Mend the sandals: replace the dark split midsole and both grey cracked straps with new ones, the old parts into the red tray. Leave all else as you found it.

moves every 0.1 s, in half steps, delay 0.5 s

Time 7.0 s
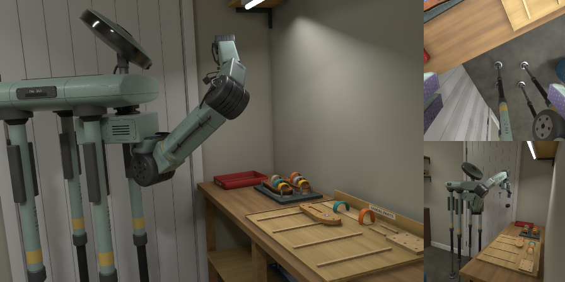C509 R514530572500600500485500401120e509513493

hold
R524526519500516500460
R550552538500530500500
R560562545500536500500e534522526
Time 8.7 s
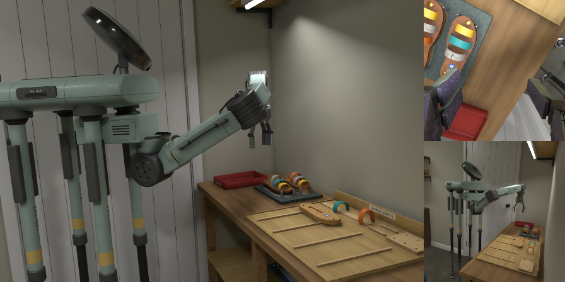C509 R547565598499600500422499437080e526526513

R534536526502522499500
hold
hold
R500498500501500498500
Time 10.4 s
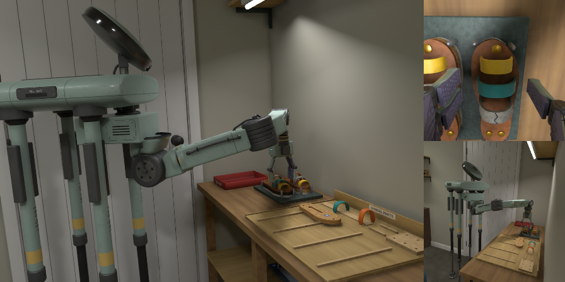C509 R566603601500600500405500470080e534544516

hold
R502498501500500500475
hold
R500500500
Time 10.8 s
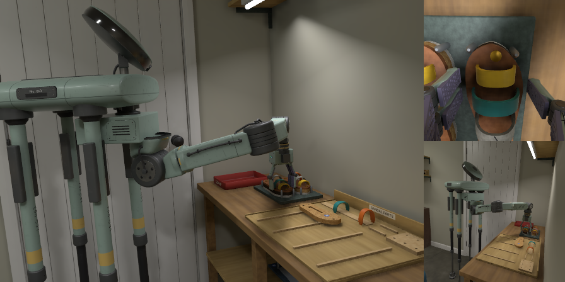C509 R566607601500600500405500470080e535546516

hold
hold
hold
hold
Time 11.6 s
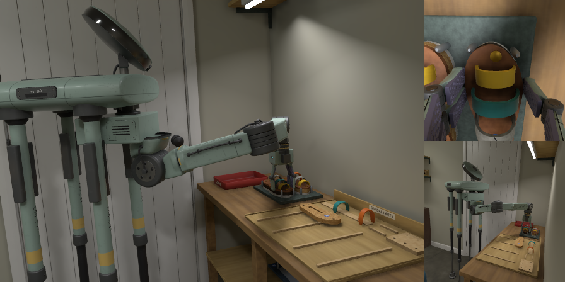C509 R566607601500600500405500470069e535546516

R500482500
R501480496
R502484494
R501474498
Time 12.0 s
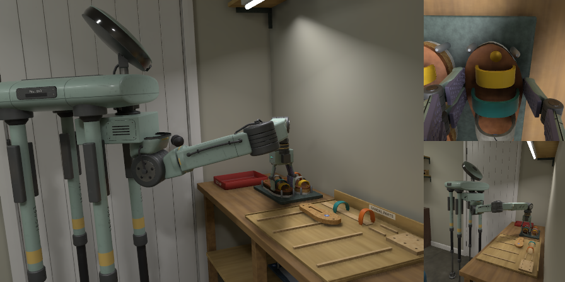C509 R566607601500600500405500470068e535546516

R497458505
R483448524
R469450546500498500500
R456472563500496500500
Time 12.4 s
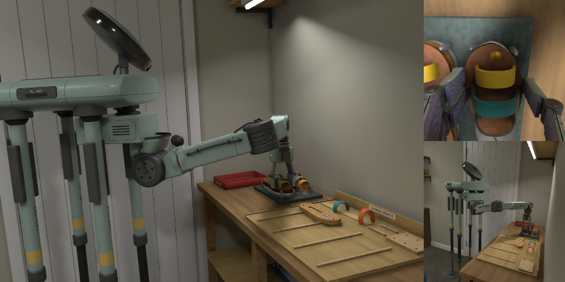C509 R566605601500600500405500470068e534544516

R445492574500496500500
R439504579500496500500
R441504581502496501500
R443504580502496501500
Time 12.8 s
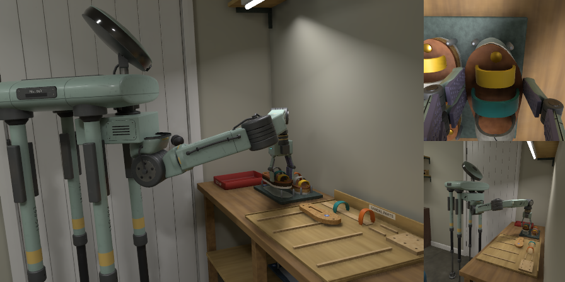C509 R564596604500600500405500470068e534539520

R442504578502496501500
R439508579506496502500
R441510580510498503500
R441514580513500506500
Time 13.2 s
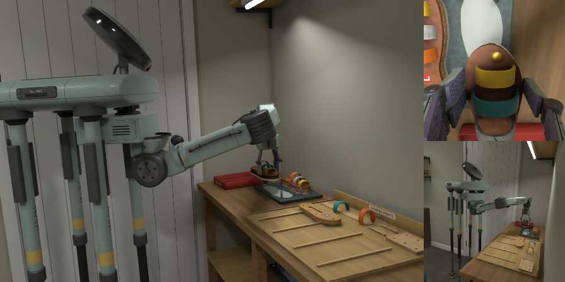C509 R552594620500600499406500467068e534538534

R442516578515500506500
R439516579517500507500
R443514574517500507500
R465508545512500503500
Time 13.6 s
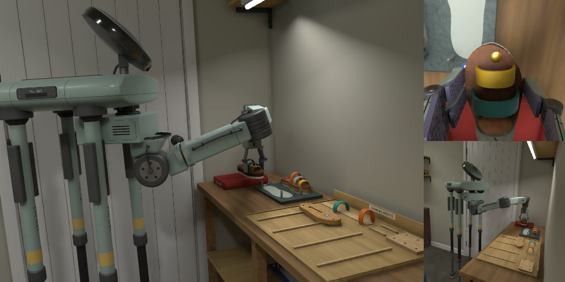C509 R539596638500600502407500464068e534539548

hold
hold
hold
hold
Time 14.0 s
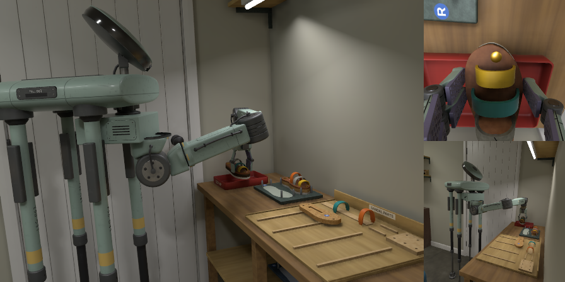C509 R526600655495599512407500464068e532544558

R500502500
R500510500
R500520500499502502500
R501522498499504502500
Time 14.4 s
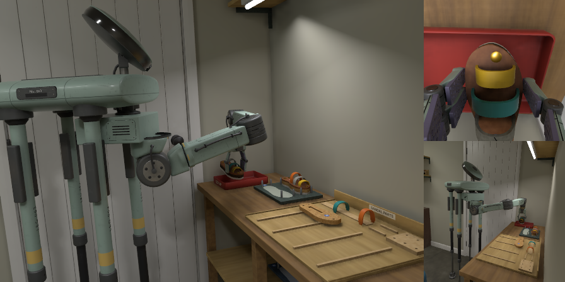C509 R523600658495599515406500465068e532544559

R502520499
R503512497
R502506494
R502500492
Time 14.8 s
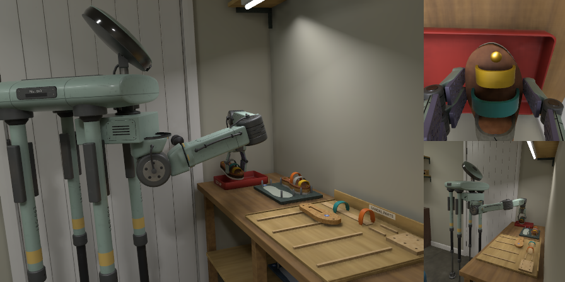C509 R523602658494599515406500465068e533545559

R502500492
R503502495
R503506497500500500511
hold
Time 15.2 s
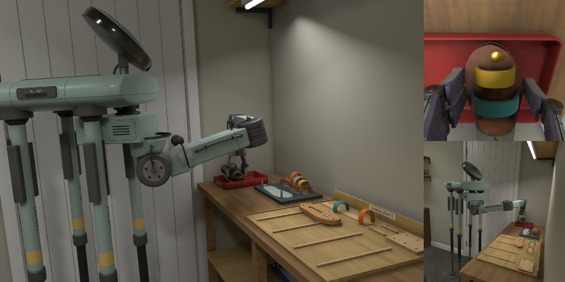C509 R524606658494599515406499466068e533547558

hold
hold
hold
hold
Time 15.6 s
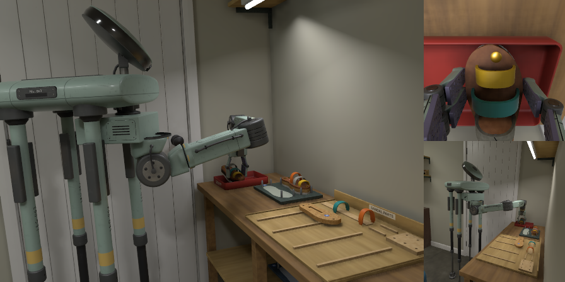C509 R524607657494599515406499466069e534547557

hold
R499514502500504500500
R499526504500506500500
R499526504
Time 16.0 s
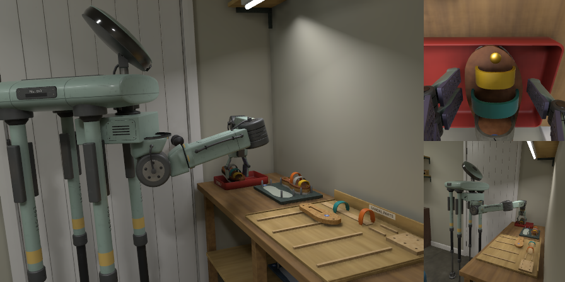C509 R524607657494599515406499466080e534547557

R499516504500502500500
R499508502
hold
hold
R500500500500500500470
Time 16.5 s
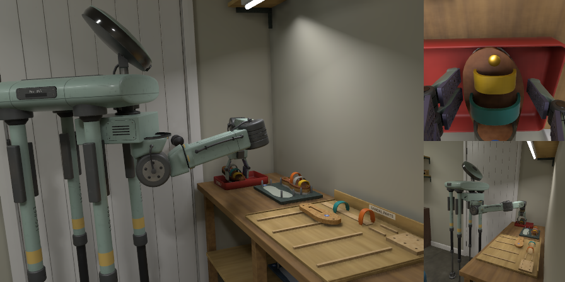C509 R524610657494599515405499469080e534549558

hold
hold
hold
hold
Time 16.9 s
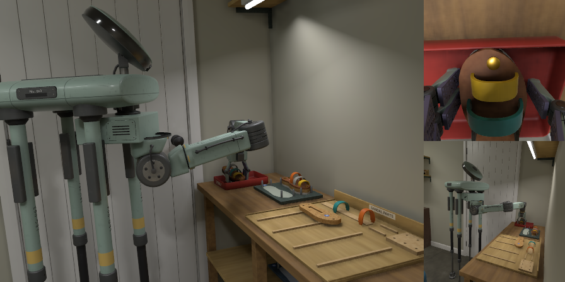C509 R524612657494599515405499469080e534549558

hold
hold
hold
hold
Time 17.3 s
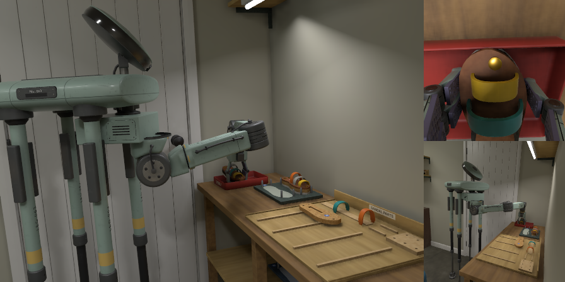C509 R524612657494599515405499469069e534549558

hold
hold
hold
R500504500
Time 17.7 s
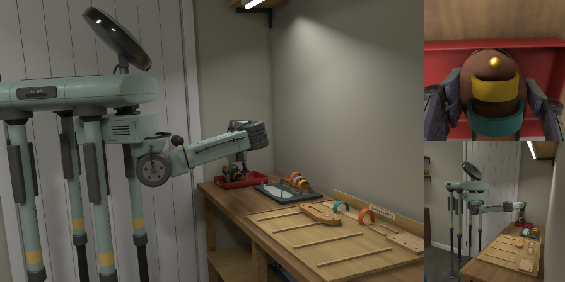C509 R524612657494599515405499469068e534549558

R501508498
R501512498
R501516498
R501518498
R501522498502500501500
R501524498502500501500
R501526498501500502500
R501526498501500502500
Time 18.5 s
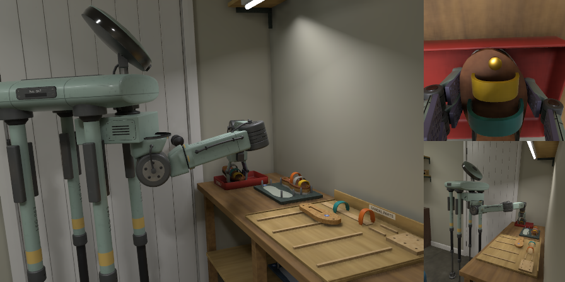C509 R524612657494599515405499469068e534549558

R501528498502500501500
R501530498
R501532498500500500500
R501532498499500502500
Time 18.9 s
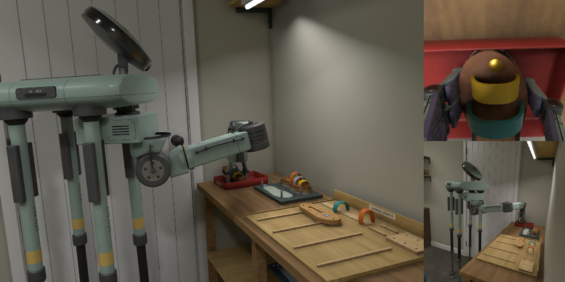C509 R524613657493598518405499469068e535550556

R501532498499500502500
hold
hold
hold
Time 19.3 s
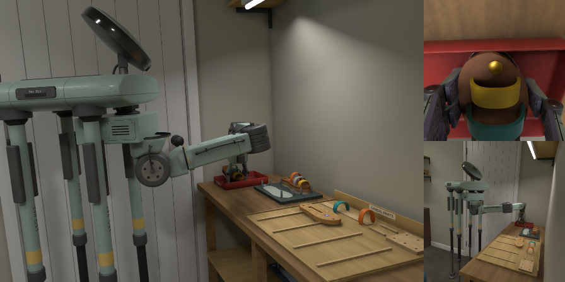C509 R524614657493597521405500469068e535552554

R500510500
R502486501
R504446499
R509412490498500499500
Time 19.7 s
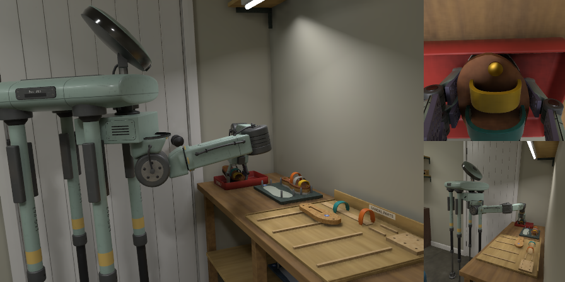C509 R524614657492597523405499469068e536553553

R531430461497502497500
R557468433492502498500
R570492417488502499500
R567498419488502497500
R568498417489502495500
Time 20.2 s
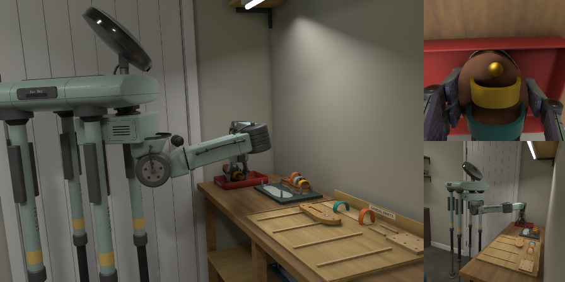C509 R525607657492597521405499469068e535547554

R568498417489502495500
R570500417488502497500
R567500419490502497500
R566500416491502495500
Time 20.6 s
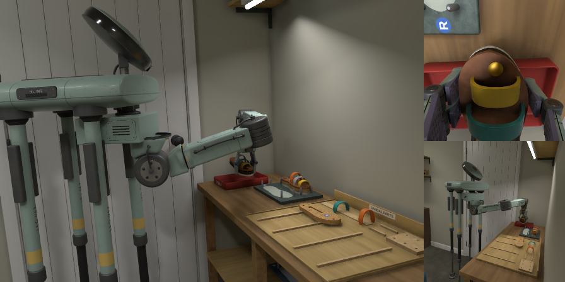C509 R537600642494599514405499470068e536544542

R564502416489502495500
R555512411
R542520414496502499500
R521516444
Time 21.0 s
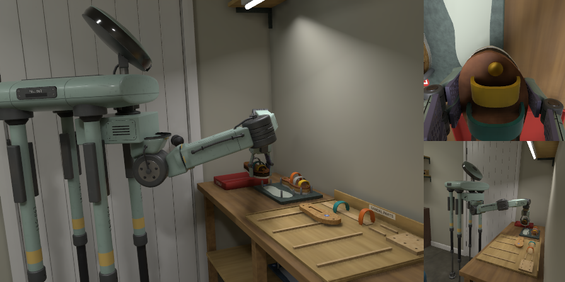C509 R552600624497600506404499472068e536543530

R507504483500500500500
hold
R499498502
R498500499502500501500
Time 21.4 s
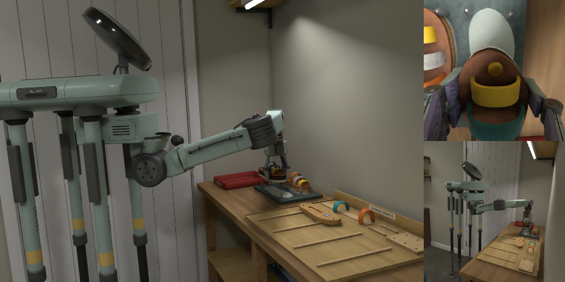C509 R564602606500600500404500473068e534543518

R499508498506498502500
R498514499508496502500
R500516500506496502500
R500516500
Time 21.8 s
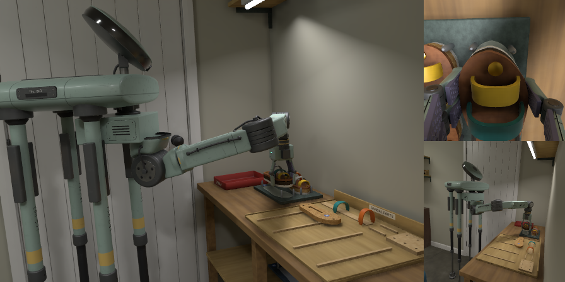C509 R566603601500600500404500473068e534543516

R500520500
R500522500
R500524500
R500524500
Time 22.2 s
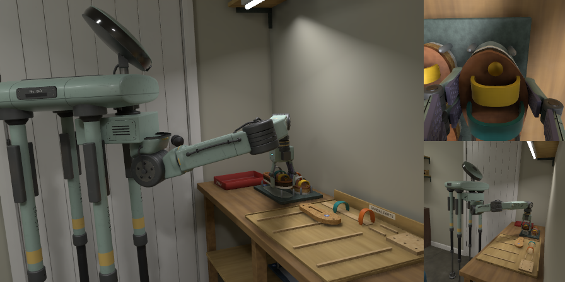C509 R566605601499600503404500471068e534545514

R500522500
R499512502500500500510
R500506500500500500508
hold
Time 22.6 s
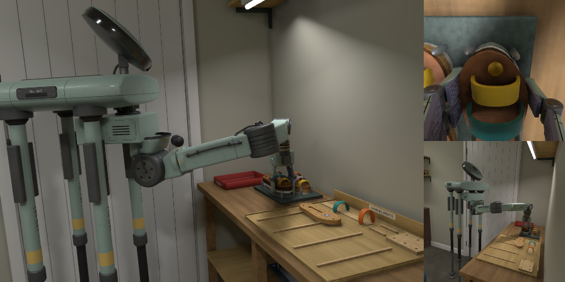C509 R566610601499600504404500471068e535548513

hold
R500498500
R499478502496500499500
R499460502494498498500
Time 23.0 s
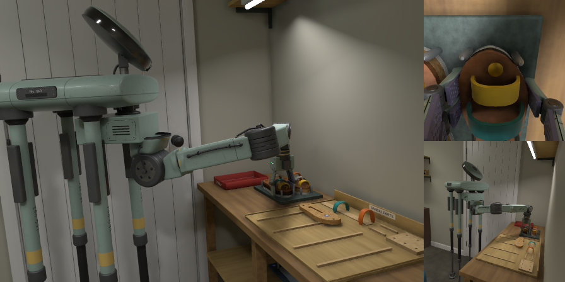C509 R566613601499600503404500471071e535549514

R498468501494498498500
R500488500
hold
hold
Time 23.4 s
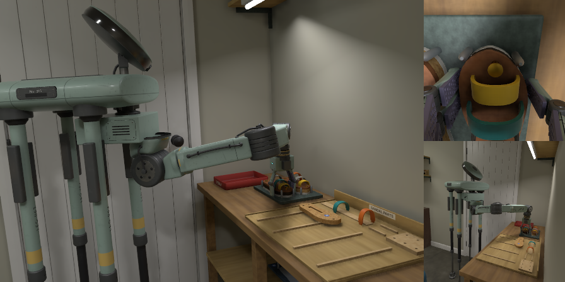C509 R566613601499600503404500471076e535548514

hold
R502500501502500501473
hold
R500500500500500500500
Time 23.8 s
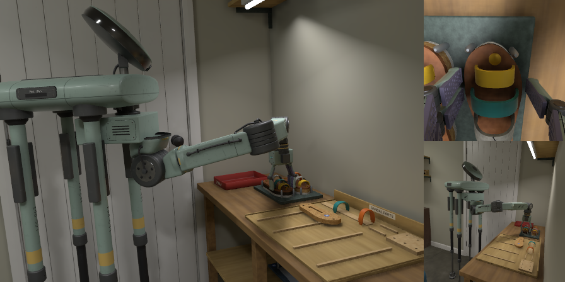C509 R566608601500600500405500470076e534545516

hold
hold
hold
hold
hold
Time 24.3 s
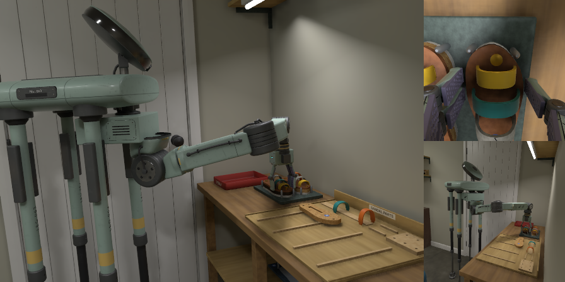C509 R566608601500600501405500470069e535546516

hold
hold
R498498499503500488500
R496494499508500479500
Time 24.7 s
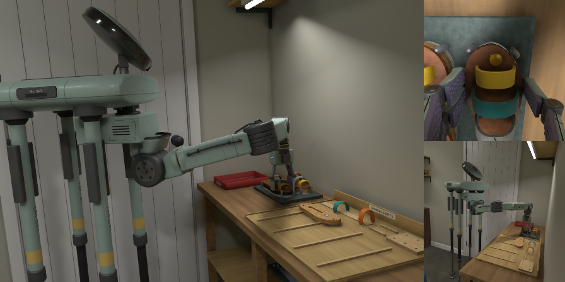C509 R566608601500600500405500470069e535545516

R494494498508500477500
R496496499507500481500
R498496499505500483500
R498496499505500483500
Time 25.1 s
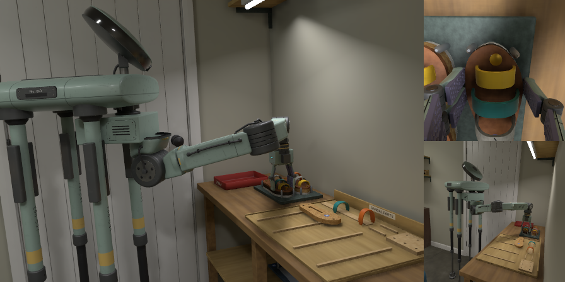C509 R566607601501600501405501470068e534545515

R498496499507500483500
R496496499507500483500
R496496499507500483500
R498498499504500485500
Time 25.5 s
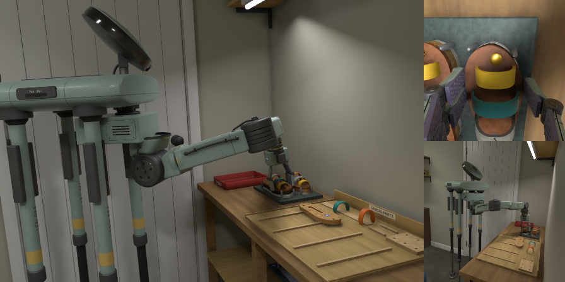C509 R565606601516598505406517471068e532542509

R498498499506500485500
R496498499506500485500
R496496499505500483500
R498498499504500485500
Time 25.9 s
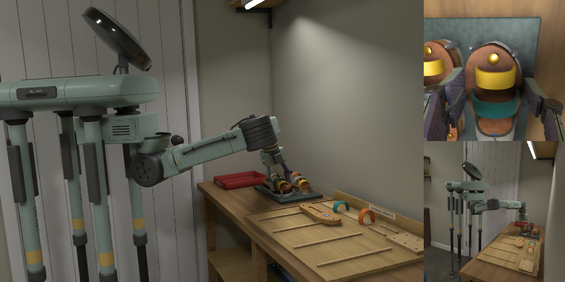C509 R564605600527596509409528471068e530540506

R498498499504500485500
R498498499506500485500
R498498499506500485500
R498498501504500485500
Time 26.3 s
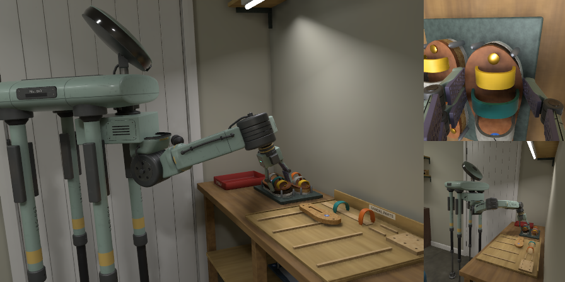C509 R564605600535593511411537472068e529538504

R498498499504500486500e500506494
R498498499503500488500e503518488
R498496499506498487500e501520488
R498496501506498485500e501520488
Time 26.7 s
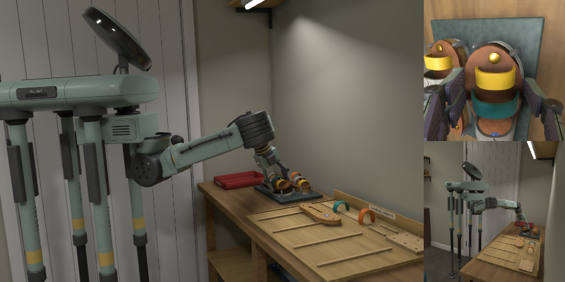C509 R563604600542590514414544474068e528537502

R498496501504500485500
R498496501504500485500
R498496501504500486500
R498496501506500485500
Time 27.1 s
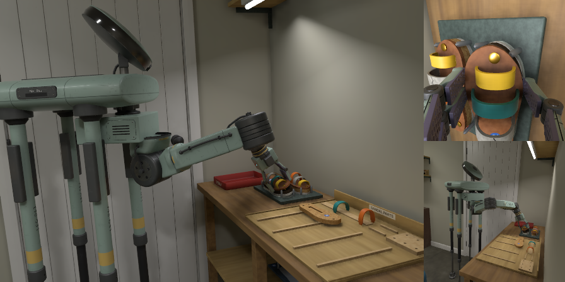C509 R562604600548586515418551475068e528540500

R498496501506500485500
R498496501506500485500
R498496501506500485500
R498496499507500483500
